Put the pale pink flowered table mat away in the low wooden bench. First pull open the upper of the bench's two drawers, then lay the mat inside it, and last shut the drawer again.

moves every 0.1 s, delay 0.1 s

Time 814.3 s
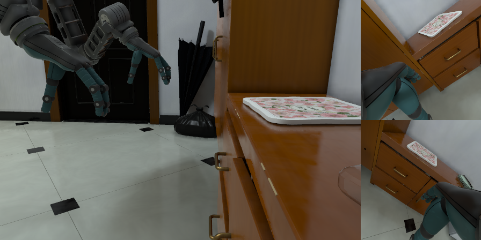C514 R452531376500600499600500490096t515488623i521606624m504606625r487607622e362444328 L476528466499600500400499510096t515512623i521394624m504394625r487393622e401510539

hold
B500500506
B500500520
B500500534
B500500537
B500500526
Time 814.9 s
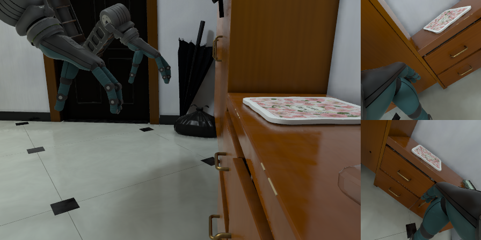C514 R458531382500600499600500497096t515488623i521606624m504606625r487607622e369444329 L476528474499600500400499503096t515512623i521394624m504394625r487393622e397510541

hold
hold
hold
hold
hold
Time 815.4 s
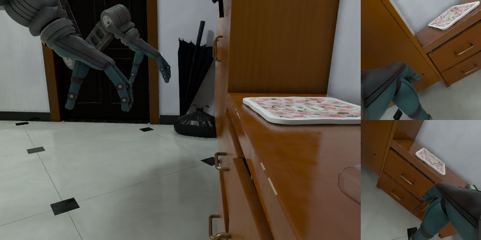C514 R461531385500600499600500500096t515488623i521606624m504606625r487607622e376444329 L476528477499600499400499500096t515512623i521394624m504394625r487393622e394510543

R508505505500500496500t500504501i500496501m500495500r500495500
R515510509500501492500t500512501i500488501m500488500r500488500
R521515515500501489500i500486501m500488500r500488500
R528519519500501486500t500512500i500489500m500488500r500488500
R533522522500502483500t500512500i500489500m500488500r500488500
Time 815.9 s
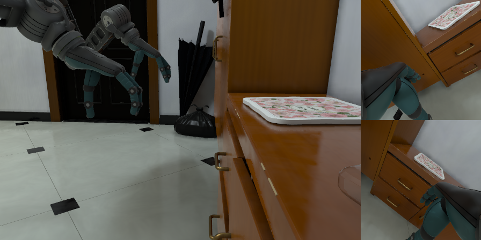C514 R469536389513599499599487499079t515500624i521592626m504594625r488594622e371462334 L476528477499600500400499500096t515512623i521394624m504394625r487393622e394510543

R535523523500502482500t500513500i500489500m500488500r500488500
R535524523500502482500t500507500i500494500r500493500e496556545
R535524523500501482500t500509500i500497500m500498500r500495500e498551550
R535524522500501481500t500503500i500496500m500496500r500496500e498548557
R534524522500502482500t500503500e498543564
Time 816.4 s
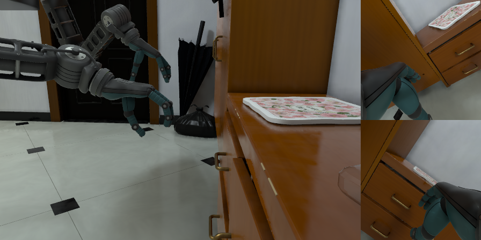C514 R487547400540591497591460497053t515513624i521581626m504581625r488581622e369494356 L476528478499600500400499500096t515512623i521394624m504394625r487393622e394510543

R528520519500502486500t501510498i500492499m500495499
R521515514500501489500t500499500i500499500m500499500
R518513509500501490500t500498500e500518549
R516514508500501491500e506513541
R517515510500501492500e516507525
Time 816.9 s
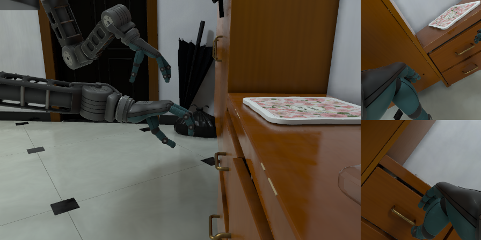C514 R504558409563577495577437494045t515517624i521577626m504578625r488578622e370510386 L476528478499600500400499500096t515512623i521394624m504394625r487393622e394510543

R518514512500501492500e527500504
R519513511500501491500e535495492
R518511507500501491500
R515510506500501493500
R508506505500500496500
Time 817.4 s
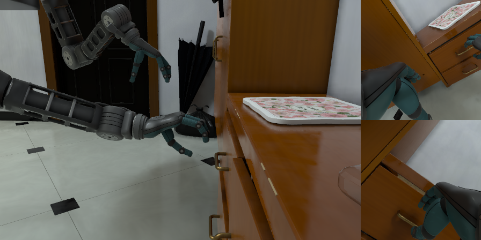C514 R514564414575566493566425494046t515516624i521577626m504578625r488578622e384511390 L476528477500600500400500500096t515512623i521394624m504394625r487393622e394510543

hold
R499501500
hold
R501501499t500504500i500494500m500495500r500495500
R507505499
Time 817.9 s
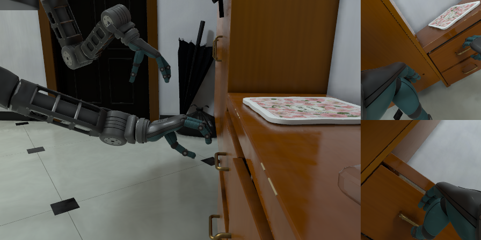C514 R515565415576564493564423494046t515517624i521577626m504577625r488578622e389510391 L476528478499600500400499500096t515512623i521394624m504394625r487393622e394510543

R513510498t500504500i500494500m500495500r500495500
R518514496t500504500i500494500m500495500r500495500
R520515495i500494500m500495500r500495500
R519514495500501500500t500503500i500494500m500495500r500495500
R515512496t500504500i500494500m500495500r500495500
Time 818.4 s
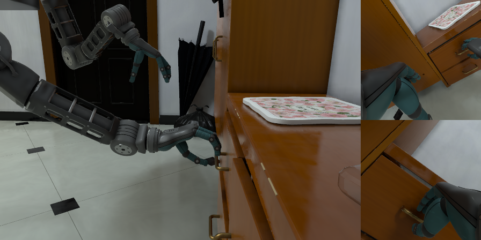C514 R523572413577564493564423494030t515523624i521566626m504569625r488569622e400507393 L476528478500600500400500500096t515512623i521394624m504394625r487393622e394510543

R508507498i500494500m500495500r500495500
Rt500504500i500493500m500495500r500495500
Rt500504500i500493500m500495500r500495500
Rt500504500i500493499m500495500r500495500
R500500500t499504500i500496499m500495500r500494500
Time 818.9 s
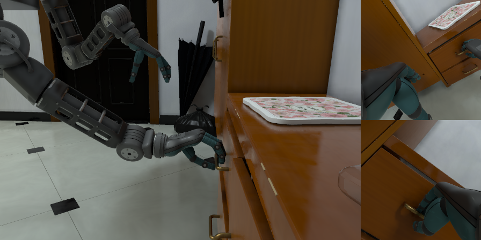C514 R526574412576564493564423494016t516528624i521557626m504561625r488561622e407505397 L476528478499600500400499500096t515512623i521394624m504394625r487393622e394510543

Rt499504500i500498499m500495500r500494500
Rt500505500m500495500r500494500
R499501500t500505500m500494500r500500499
Rt500505500
Rt500505500m500500499
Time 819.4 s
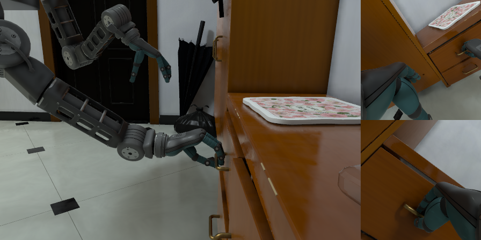C514 R527574412576564493564423494006t515534624i521555626m504554626r487556623e408505397 L476528478500600500400500500096t515512623i521394624m504394625r487393622e394510543

Rt500505500
R497500500t500505500
R490500501t501510497i499493498m500494498r500498499
R480500502t503521490i499486494m501489495r501496499
R466500503t504530483i499479490m501486493r501494498
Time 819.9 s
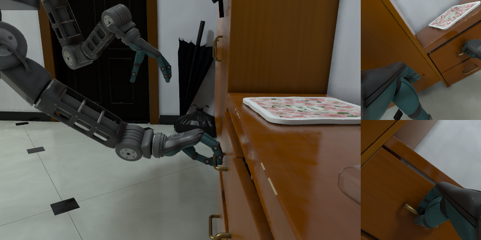C514 R525574412576564493564423494000t515539625i521555626m504554626r487558622e406505397 L477528478500600500400500500096t515512623i521394624m504394625r487393622e394510543

R456500503t504530484i499481491m501488494
R451499504
R451497504t504527486r500495498e453507486
R452497504m500492496e454504488
R453497504e458501488
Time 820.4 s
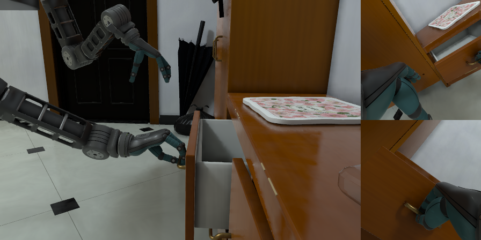C514 R501575414576565493565424494000t515542623i518552624m505550624r488555621e384510389 L476528478499600500400499500096t515512623i521394624m504394625r487393622e394510543

R452497504e461498488
R452497504e462495488
R454497504e465494490
R457497503e469493491
R466497503e476494493
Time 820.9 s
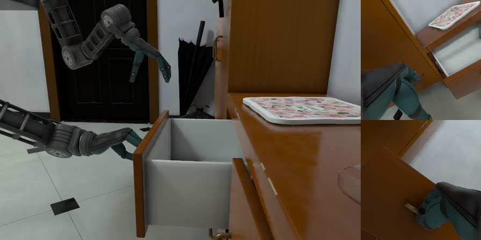C514 R477575417576565493564424494000t514542623i518552624m505549624r487555621e364509384 L476528478499600500400499500096t515512623i521394624m504394625r487393622e394510543

R476497502e483495495
R488497502e491497497
Re496499499
Rm500494497
hold
Rt503523490i502486494m500496498
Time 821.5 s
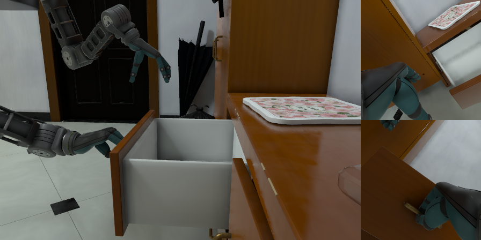C514 R468575417576564493564423494000t514542623i518551624m504549624r487554621e356508382 L476528478499600500400499500096t515512623i521394624m504394625r487393622e394510543

R499496501t501509497i501495498m500498499r500499500
R496494501t500499500i499501500m500501500r500501500
R490489502t500498500i498503500m500503500r500503500
R483483502t501498499i499505500m501505500r500504500
R479473500501499503500t501491498i500514500m500516499r500515500
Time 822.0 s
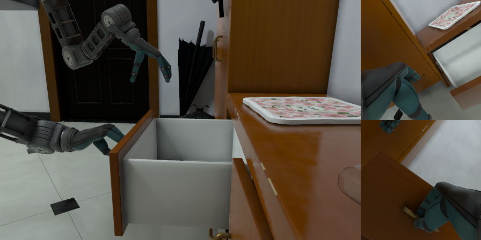C514 R466571418577564493564423494007t513531625i518554624m504553626r487556621e354507381 L476528478500600500400500500096t515512623i521394624m504394625r487393622e394510543

R483464498501499506500t501481499i501522501m501526500r500520501e467484489
R493455498500500509500t501483500i502519501m500520500e465485497
R503449498500500510500t500492501r500508500
R510450498501500510500i502503500r500503500
R513453496501500509500i501501500e496496495
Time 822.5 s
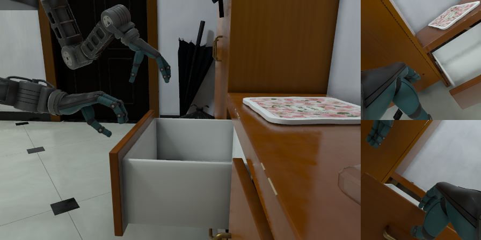C514 R461549417566575494574434493046t515516624i520577625m504577625r487577622e338499378 L476528478499600500400499500096t515512623i521394624m504394625r487393622e394510543

R520457493500499510500e523496471
R529462489500498511500e545495458
R538468488500498512500
R544475488500497512500
R547480488500497512500
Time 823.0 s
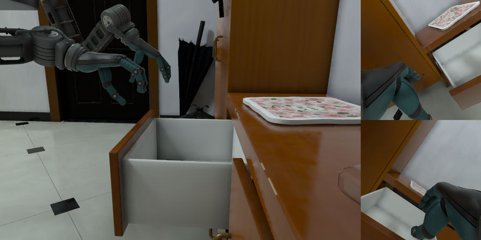C514 R475529412550587496586450494046t515517625i521577625m504577625r487578622e351497364 L476528477500600500400500500096t515512623i521394624m504394625r487393622e394510543

R548483487500498511500
R549484486500498511500
R549484485500497511500
R550484485500497510500
R551487486500498509500
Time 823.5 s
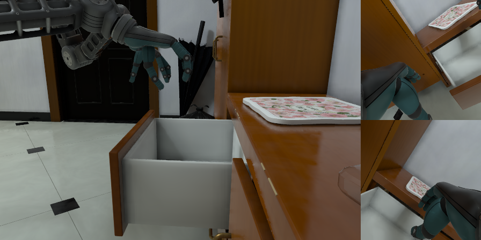C514 R498521405532595499595467498046t515517625i521577625m504577625r487578622e383492355 L476528478500600500400500500096t515512623i521394624m504394625r487393622e394510543

R552491488500498508500
R552494489500498508500
R551496490500498507500
R548498490500499506500
R540499491500499505500
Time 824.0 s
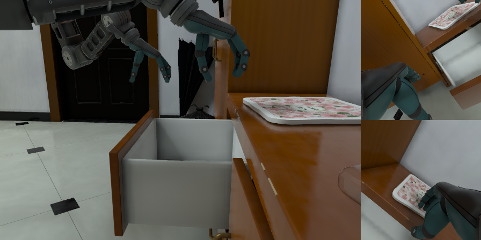C514 R528517397515599501599485503046t515517625i521577625m504577625r487578622e410486361 L476528478500600500400500500096t515512623i521394624m504394625r487393622e394510543

R530500494499499503500
R518500496499500502500
R507501498
hold
R499500500500500499500
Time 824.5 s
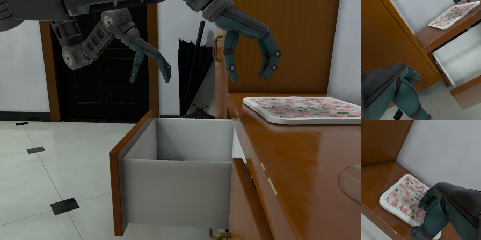C514 R539517394510600501599490504046t515517625i521577625m504577625r487578622e423481369 L476528478500600500400500500096t515512623i521394624m504394625r487393622e394510543

hold
hold
R506507500500500502500
R512514500499500505500
R516518501499500506500
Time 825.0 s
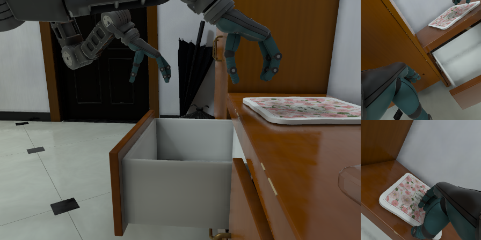C514 R540519394508600501600492504046t515517625i521577625m504577625r487578622e424481370 L476528478499600500400499500096t515512623i521394624m504394625r487393622e394510543

R516521502500500506500
R511521501500500504500
R506519500499500502500
R502518500
R499514500
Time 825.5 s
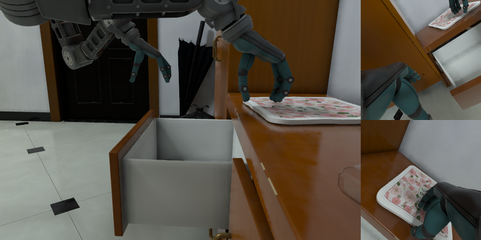C514 R546529395500600500600500504046t515517625i521577625m504577625r487578622e432478379 L476528478500600500400500500096t515512623i521394624m504394625r487393622e394510543

R490509499500500498500
R482504499501500496500
R477503498501500493500e471516475
R476504498501500490500e468515475
R479505499501500487500e467516479
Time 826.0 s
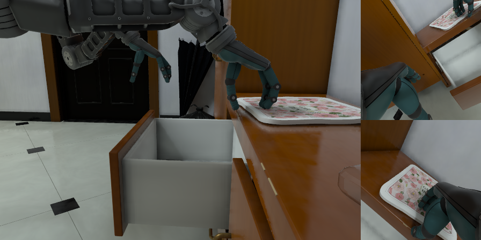C514 R539533394508600500600492504046t515517625i521578625m504578625r487578622e424484373 L476528478499600500400499500096t515512623i521394624m504394625r487393622e394510543

R483505500502500486500i501500501
R487505501502500487500m500500501
R490505501501500488500i501499500
R491505500501500487500
R491506500501500486500m499499500
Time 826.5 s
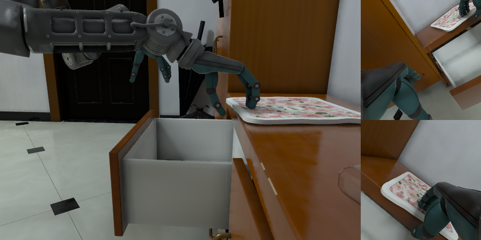C514 R532535394533594501594467503047t515517625i521578626m504578626r487578622e408492366 L476528478499600500400499500096t515512623i521394624m504394625r487393622e394510543

R491506500501500487500
R493505500501500488500i500498500
R495505500501500487500m500499500
R497505500501500486500i499498500
R498505500501500486500m500499499
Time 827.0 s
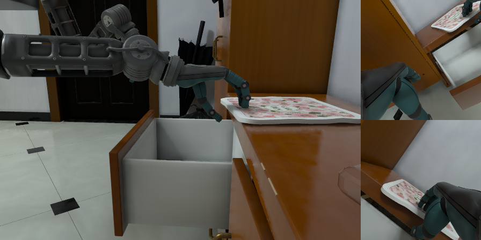C514 R529537394555583502583445503046t515517625i522577626m504578626r487578622e396500371 L476528478499600500400499500096t515512623i521394624m504394625r487393622e394510543

R499505500501500487500m500499499
R500505500501500489500
R500504500501500492500i500499499
R500502500
Rm501500501
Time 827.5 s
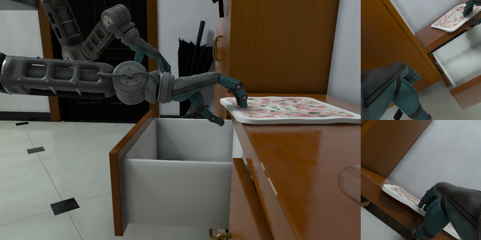C514 R530538394570571503571430503045t515517625i521577625m504577625r487578622e390507383 L476528478499600500400499500096t515512623i521394624m504394625r487393622e394510543

hold
hold
R500500500t500505500i500496501m500494500r500495500
R500499500
R501498500t500505499i500496500m500494499r500495500
R500498500t500505500i500494500m500493499r500495500
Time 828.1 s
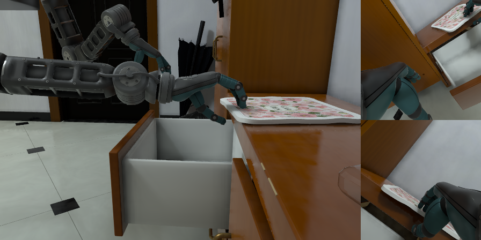C514 R530538394570571503571429503039t515521625i521574626m504574626r487573622e390508383 L476528478500600500400500500096t515512623i521394624m504394625r487393622e394510543

R500498500i500494500r500495500
R500498500t500503500i500494500m500494500r500495500
R500498500t500504500i500493500m500494500r500494500
R500498500t500505500i500493500m500494500r500494500
R500498500i500493499m500494499r500494500
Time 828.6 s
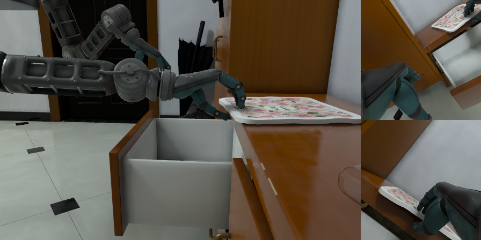C514 R530536394570571503571429503025t515527624i521567626m504567626r487565622e390507383 L476528478500600500400500500096t515512623i521394624m504394625r487393622e394510543

Rt500505500i500492499m500493499r500494500
R499499501t500504500i500492499m500494499r500494500
R500498501t500505500m500494500r500494500
Rt500505500i500493500m500494500r500493499
R499499500t500506499i500493499m500494499r500493499
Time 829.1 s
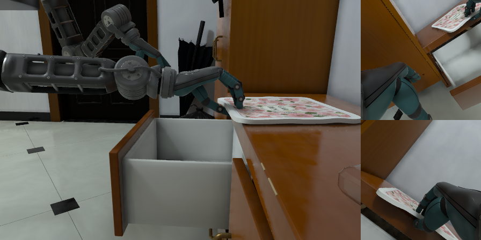C514 R531535394570571503571429503013t515532625i521560626m504560626r487557623e391507382 L476528478500600500400500500096t515512623i521394624m504394625r487393622e394510543

R499498500t500507499i500492499m500493499r501493499
R500499500t500503499i500491498m500492498r501493499
Ri500496499m500492499r501493499
R499499500t500505499i500495498m500496498
R497491501499499501500t502519495i499489496m500494497
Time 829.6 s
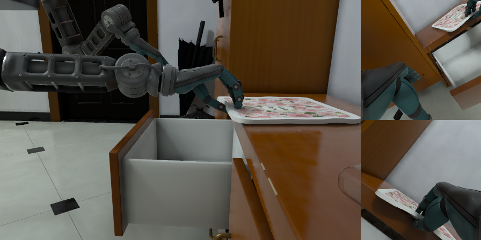C514 R531534394571571503571429503010t515531625i521556626m504555627r487551623e391507382 L476528478500600500400500500096t515512623i521394624m504394625r487393622e394510543

R495481501498498503500t503531488i498482492m501491494
R495471499497497504500t504537482i498478490m501488493
R495466499496497504500
R496470500497497504500m501488494
R497478501498497504500
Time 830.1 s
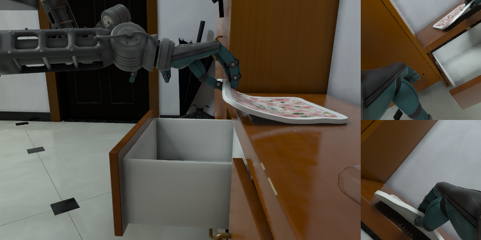C514 R529522394567574502574433508004t515535625i520554626m504555626r488548622e391501370 L476528478499600500400499500096t515512623i521394624m504394625r487393622e394510543

R498489501t504535483i499478490
R499496500
hold
Rm500487494
R500500500t503536483
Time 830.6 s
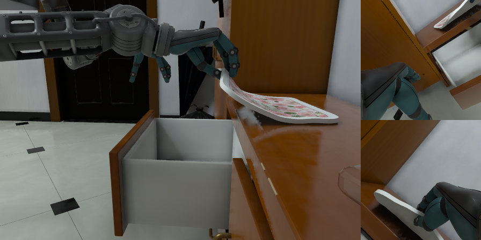C514 R528517394564577503576436511004t516535625i522554626m504555626r488548622e392496363 L476528478499600500400499500096t515512623i521394624m504394625r487393622e394510543

hold
R499493501500500501500
R497482502499500503500i497478490
R496468503497501505500e508482482
R494457504497501506500e513477479
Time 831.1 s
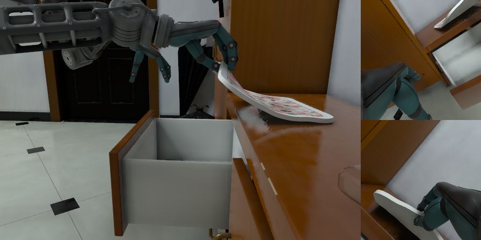C514 R527512395562579502578438512003t516535625i521554626m502553626r488548622e393494361 L476528478499600500400499500096t515512623i521394624m504394625r487393622e394510543

R493449505497501508500i498477489
R492448507496501509500t504536482
R493458514497501511500
R494477522499500514500
R497502524500500515500
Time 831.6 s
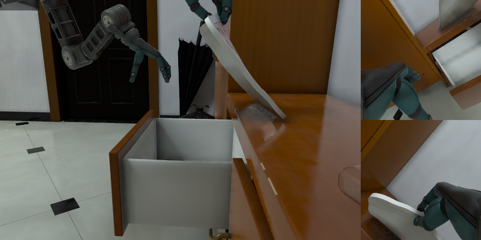C514 R523488400548588497587453513003t516535625i522553626m502553626r488547622e402483352 L476528477500600500400500500096t515512623i521394624m504394625r487393622e394510543

R500528517500500513500t503537482i497478490
R501545509500500510500
R501551504500500508500
R501552502500500507500t503538482
R502552501500500507500m502490495
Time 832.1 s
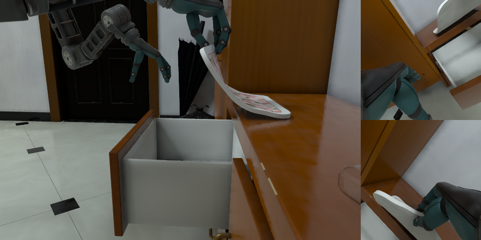C514 R522507407529596497595472513003t517534625i522552626m502552625r488547622e408485359 L476528478499600500400499500096t515512623i521394624m504394625r487393622e394510543

R503551501501500507500
R502551501501500507500
R498549501500500507500
R494547501500500508500e502505508
R491544500501500510500
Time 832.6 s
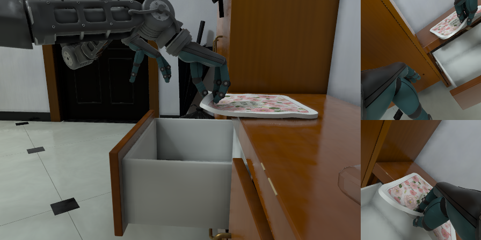C514 R522534408516599499598485513003t517533626i522551626m502551624r488547622e408491365 L476528478500600500400500500096t515512623i521394624m504394625r487393622e394510543

R489542500501500511500
R486539501500500511500t503540481
R484537501500500511500
R482535501501500511500
R481532501501500511500
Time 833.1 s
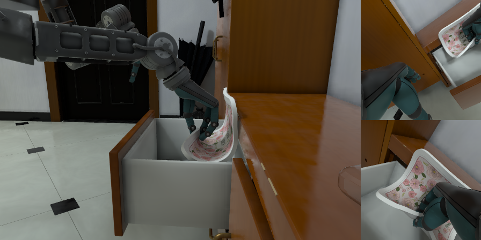C514 R513557408496600501599504513003t517533626i522551626m503550624r488547622e409493369 L476528478499600500400499500096t515512623i521394624m504394625r487393622e394510543

R480529501500500511500
R479527501500500510500
R478526501500500510500
R479524501500500510500
R482521501501500510500
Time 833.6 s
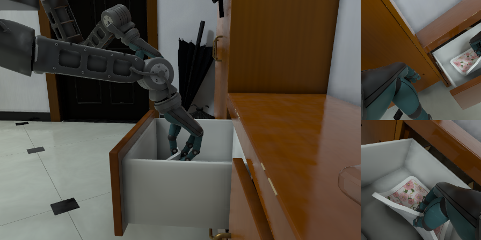C514 R501572410477597502596523513003t517533626i522551626m503550624r488547622e408495372 L476528478499600500400499500096t515512623i521394624m504394625r487393622e394510543

R484519501501500509500
R486516501500500508500
R487514500500500508500
R491509500
R496504500500500502500
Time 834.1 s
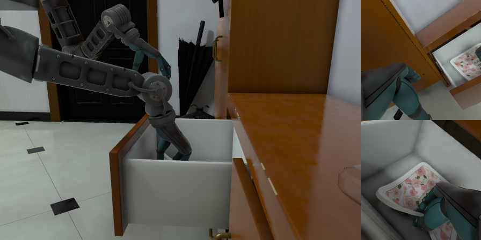C514 R493580410463593504592536513003t517533626i522551626m503550624r488547622e408497375 L476528478499600500400499500096t515512623i521394624m504394625r487393622e394510543

hold
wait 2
Rt502535485i497484493m502495498r499502500
Rt500517494i498499498m501506501r499507500
Rt498497498i499514500m501512501r499518501
Rt498491499i499517501m500517501r499522501
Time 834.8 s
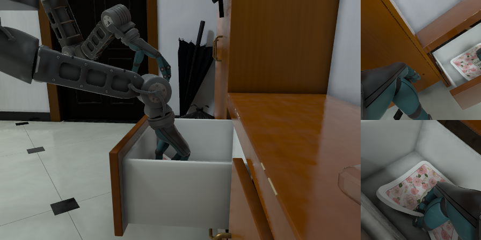C514 R492581410462592504592538513004t517532626i523552626m504552624r487550622e408497375 L476528478499600500400499500096t515512623i521394624m504394625r487393622e394510543

Rt499489499i499516499m500516500r501514500
Rt499492499i499508499m500508500r501506499
Rt499496499i499502499
hold
R501494500500501499500t499500500
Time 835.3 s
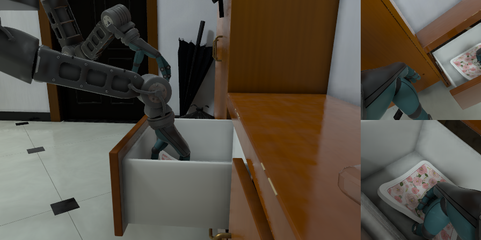C514 R492581410461592504592538513034t515521624i521570625m504570625r487570622e408497375 L476528478499600500400499500096t515512623i521394624m504394625r487393622e394510543

R503485500499502498500t500502500
R504475499499503497500
R504469499499504496500t500503500
R501465500498504494500t500503501
R498462500498504491500
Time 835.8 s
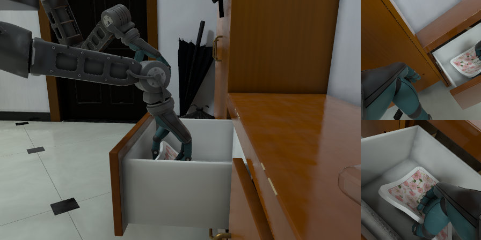C514 R493572410466594504594534509033t515522624i521570625m504570625r487570621e406496371 L476528478499600500400499500096t515512623i521394624m504394625r487393622e394510543

R494460501499505488500e482493477
R489461501499505486500
R486462501499505485500
R485463501499505485500
R485466502499505486500
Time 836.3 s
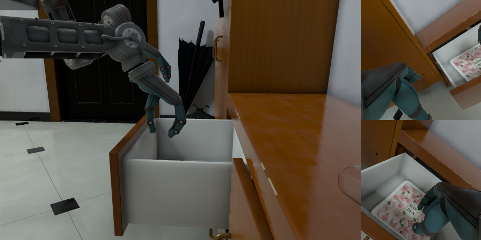C514 R491550410489599502599511499031t515524625i521570625m504570625r487570621e395493360 L476528478499600499400499500096t515512623i521394624m504394625r487393622e394510543

R487469502499504487500
R490475501499503489500
R493481501499502492500
R496489501499502495500
R499496500500501498500
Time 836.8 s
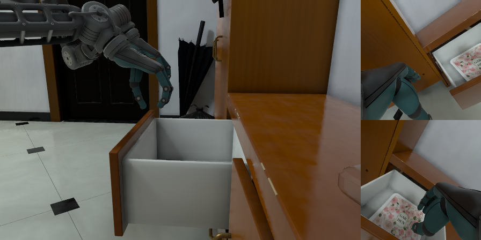C514 R485535411512599499599488492031t515524625i521570625m504570625r487570621e385491354 L476528478499600500400499500096t515512623i521394624m504394625r487393622e394510543

hold
hold
R498501500
R489501503500500497500
R478502506499500493500e480498494
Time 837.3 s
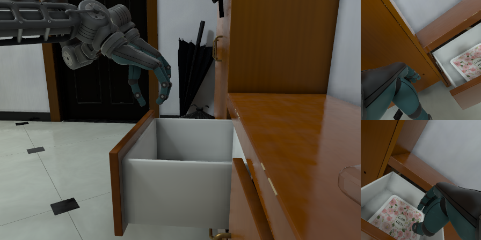C514 R485534411514599499599486491031t515524625i521570625m504570625r487570621e384491354 L476528478500600500400500500096t515512623i521394624m504394625r487393622e394510543

R464504509499500490500e468497493
R455507511500500487500e458498495
R454513511500500484500e453500500
R460520510499500483500e453503507
R471531508499500483500e459508516
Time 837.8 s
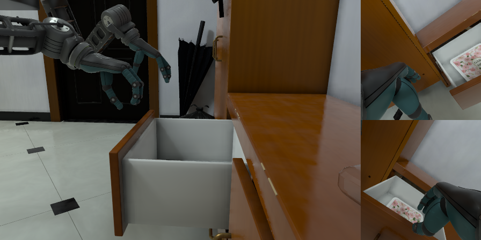C514 R467537416534594497593465491031t515524625i521570625m504570625r487570621e365490352 L476529478499600500400499500096t515512623i521394624m504394625r487393622e394510543

R484542505499500483500e469513522
R496547503499500483500e483517525
R505544501499500485500e498518525
R517528500500499491500e509515518
R528511498500499496500e516511511
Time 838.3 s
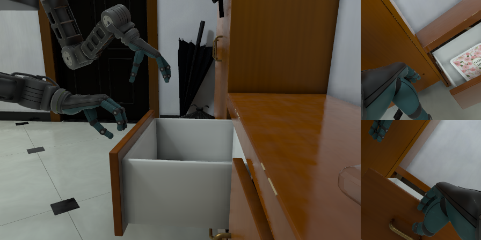C514 R461557418561579494578438492031t515524625i521570625m504570625r487570621e353497364 L476528478499600500400499500096t515512623i521394624m504394625r487393622e394510543

R536502497e520510509
R543500496e524510510
R550499496m500503502e529510511
R553498496m500504502e532509512
R553498496m500505502e534508512
